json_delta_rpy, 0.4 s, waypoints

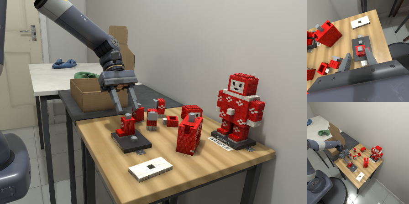R 442 -107 92, 0 -68 -74, -100 0 0, 44. Base. Camera 132 -676 321, 55 78 -30, 82 -56 6

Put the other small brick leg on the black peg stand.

{"arm": {"position": {"x": 34.8, "y": 6.5, "z": 20.0}, "rotation": {"roll": 3.2, "pitch": 0.2, "yaw": 24.9}, "grip": 0.47}, "base": {"forward": -0.1, "left": 0.0, "turn_left": 0.0}}
